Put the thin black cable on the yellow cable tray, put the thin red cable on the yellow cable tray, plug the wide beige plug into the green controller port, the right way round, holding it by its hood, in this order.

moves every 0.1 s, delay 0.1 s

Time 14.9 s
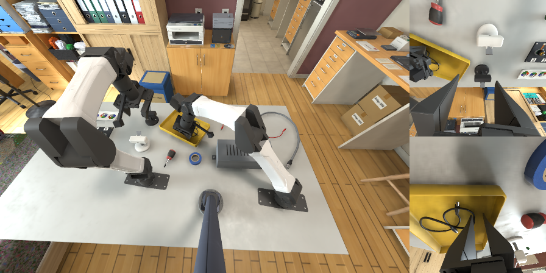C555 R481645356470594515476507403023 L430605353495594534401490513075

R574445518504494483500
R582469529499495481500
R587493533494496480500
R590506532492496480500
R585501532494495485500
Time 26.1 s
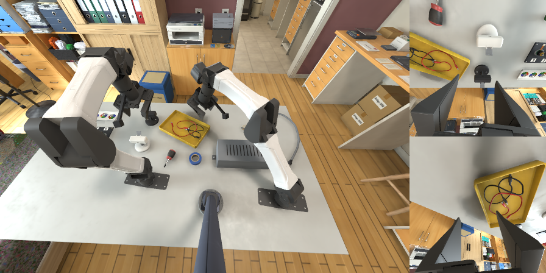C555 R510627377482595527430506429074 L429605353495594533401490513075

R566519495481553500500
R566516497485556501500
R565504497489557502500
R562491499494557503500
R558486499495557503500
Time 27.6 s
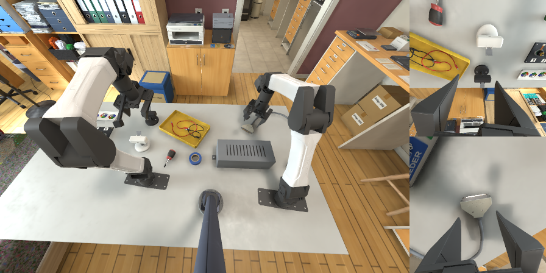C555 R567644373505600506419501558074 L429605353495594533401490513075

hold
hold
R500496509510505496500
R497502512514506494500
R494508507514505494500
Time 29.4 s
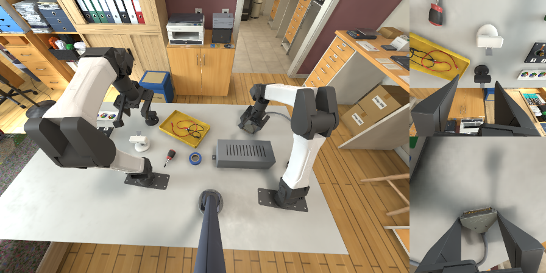C555 R564652369510599512420501561073 L429605353495594533401490513075

R498493504505501499460
R498493504504501500490
R498493504504501500490
R498493504504501500490
hold
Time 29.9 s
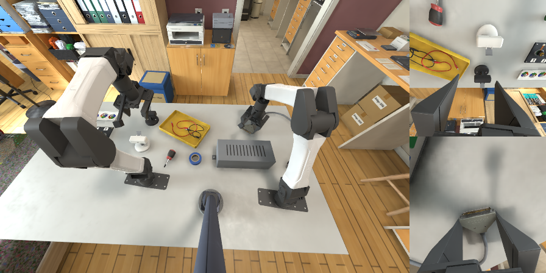C555 R564652369510599512421501561068 L429605353495594533401490513075

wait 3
R495475496502500499500
R491459487500496499500
R480453477499482499500
R469452471499467499500
R461462465499455500500
R458474461498451499500
R461484463497455499500
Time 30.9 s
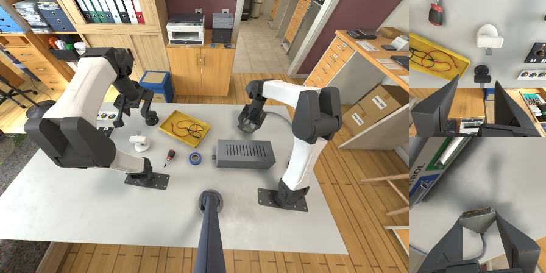C555 R555643361509599512408503539068 L429605353495594533401490513075

R466489465498462499500
R478492471498474499500
R488492477
R496491485
R500490490500495501500
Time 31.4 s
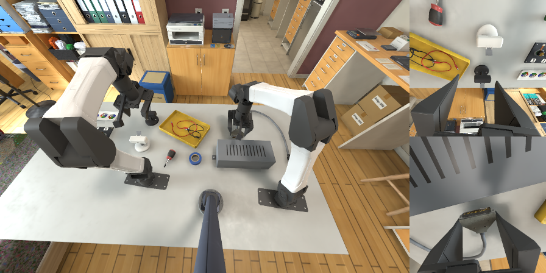C555 R544642351506599512400506504068 L429605353495594533401490513075

hold
R500491494
hold
hold
hold
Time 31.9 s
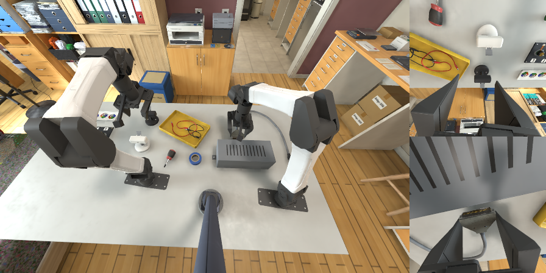C555 R544641351506599511400506503068 L429605353495594533401490513075

hold
hold
hold
hold
hold
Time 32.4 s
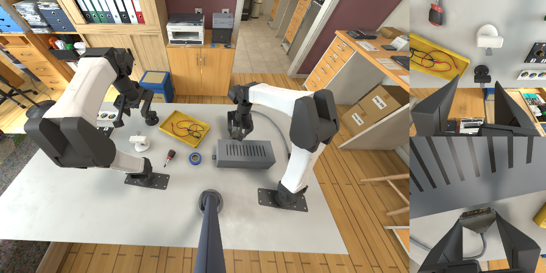C555 R544641351506599511400506503068 L429605353495594533401490513075

hold
hold
hold
hold
hold
hold
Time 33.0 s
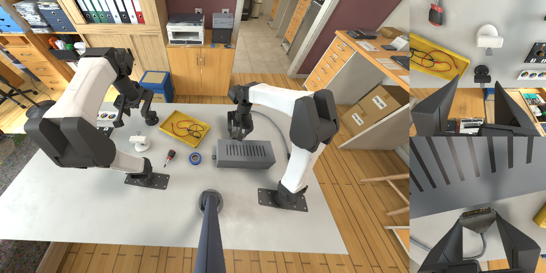C555 R544641351506599511400506503068 L429605353495594533401490513075

hold
hold
hold
hold
hold
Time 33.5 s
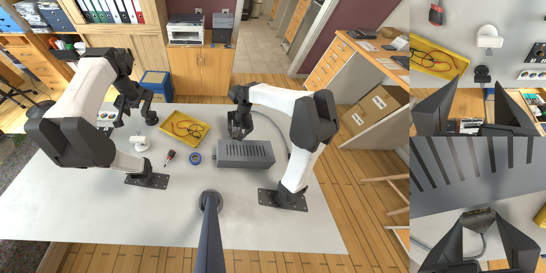C555 R544641351506599511400506503068 L429605353495594533401490513075

hold
hold
R495492492505496505500
R491493490508495508500
R491493487508496509500
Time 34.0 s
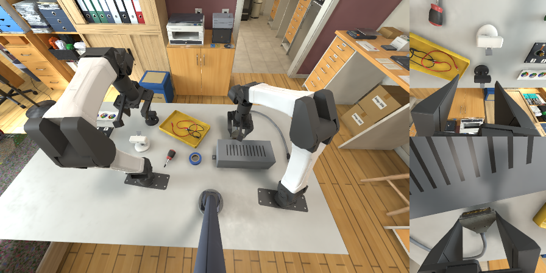C555 R544642350506599512400506503068 L429605353495594533401490513075

R489492490508498508500
R489492497507499507500
R490493500
hold
hold
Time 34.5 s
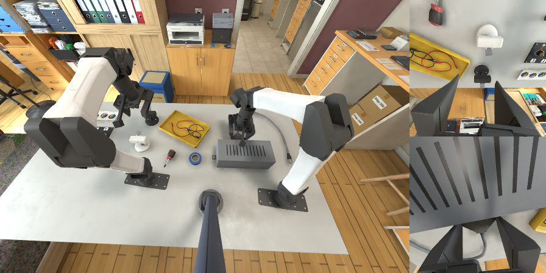C555 R544641345502599515400502501068 L429605353495594533401490513075

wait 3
R489499503502501503500
R487504505
R487500503503501503500
R490495502504501504500
R492494501
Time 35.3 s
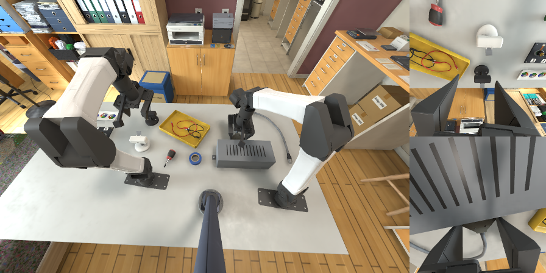C555 R543641346502599515400501502068 L429605353495594533401490513075

hold
R492494501504500503500
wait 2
R502497469492499499500
R512499437479498496500
R520495407466497492500
R527489382452497488500
R535479360439494485500
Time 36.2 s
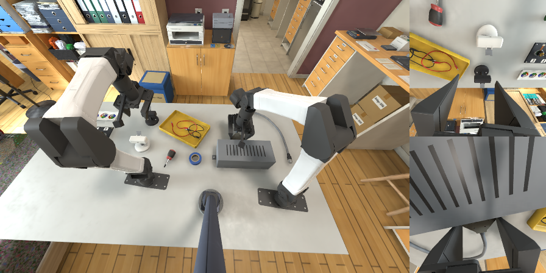C555 R542641344500599516400500501068 L429605353495594533401490513075

R541471343429491482500
R542470341424487481500
R541470343423483481500
R540470345423484481500
R541470346424489480500
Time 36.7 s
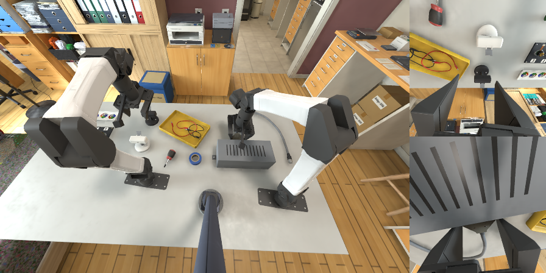C555 R541641342500599514400501494068 L429605353495594533401490513075

R544467344427506478500
R500500500500500500500 L500500500500500500500
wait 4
R503500464485501500500
R511497435473504498500
R517494410462505495500
R523490388453504492500
R529484369444506489500
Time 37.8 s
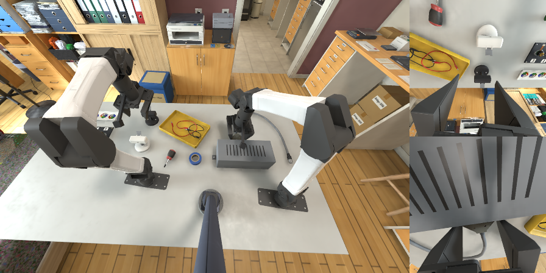C555 R542641344501599515400502494068 L430605353495594533401491513075

R535479353437509485500
R539477348434512482500
R541474348433516481500
R541474348433517481500
R540474349432512482500
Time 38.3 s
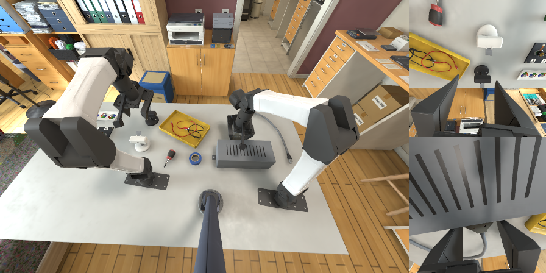C555 R542641342500599516400500499068 L430605353495594533401491513075

R536476352429497484500
R532477354426483487500
R531477355425480487500
R532477354426482487500
R534474351430496486500
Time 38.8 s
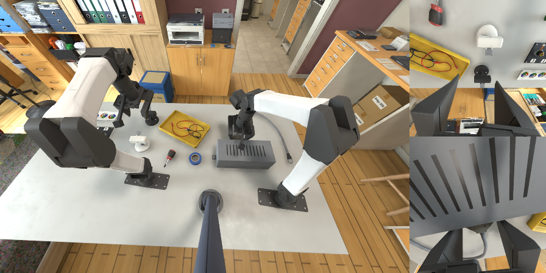C555 R542642341501599512400501497069 L430605353495594533401491513075

R535471349434509486500
R536471349434512486500
R536472350434511486500
R535474353431504486500
R534478361430498486500
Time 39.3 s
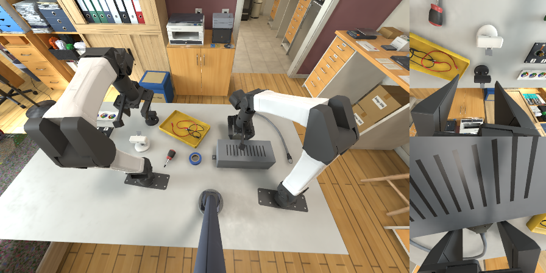C555 R542642341500599514400500499068 L430605353495594533401491513075

R530485380439496488500
R525493402450496490500
R519498426462496493500
R512504451474497495500
R504503483488498498500
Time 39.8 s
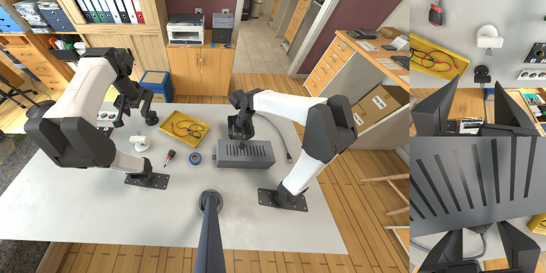C555 R542642342501599514400501499068 L430605353495594533401491513075

R497502511500499501500
R494501519504499502500
R492500520505498503500
R491500519
R491500517505498503500
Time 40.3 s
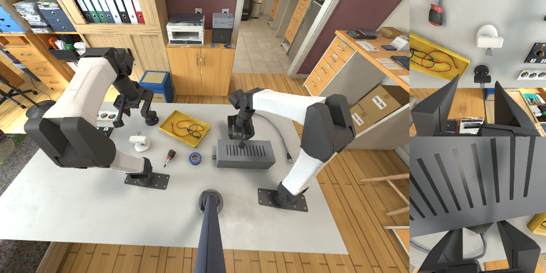C555 R543642344502599514400502500068 L430605353495594533401491513075

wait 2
R493497503502498503500
R496495492500498502510
R497494490
R498495490
hold
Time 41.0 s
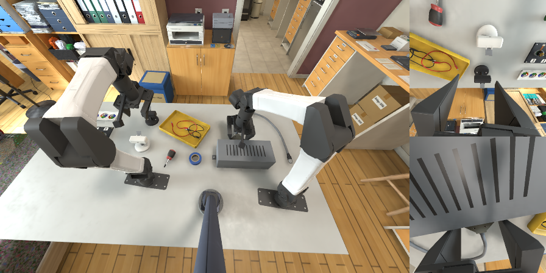C555 R543641343502599514400502500075 L430605353495594533401491513075

R498492491
R502479489497497501500
R505466486492496500500
R505460486485495500500
R502460491479496501500
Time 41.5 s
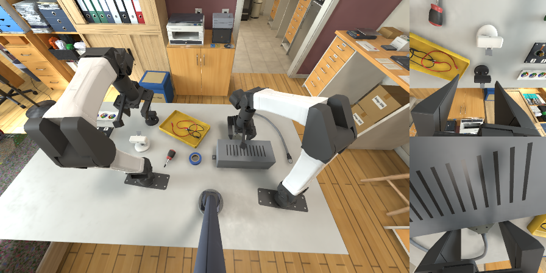C555 R543636342502599511400502498075 L430605353495594533401491513075

R499468499475496502500
R500481506472497501500
R499489511477498502500
R497491512485498503500
R498492506491499503500
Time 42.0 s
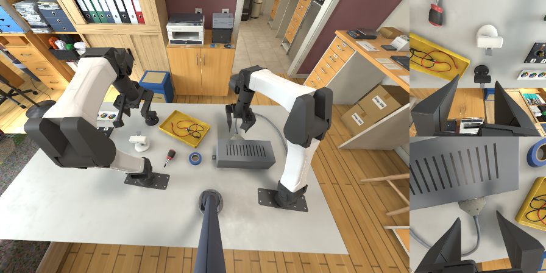C555 R541628349498600493400497497075 L430605353495594533401491513075

R499494501
hold
hold
hold
hold
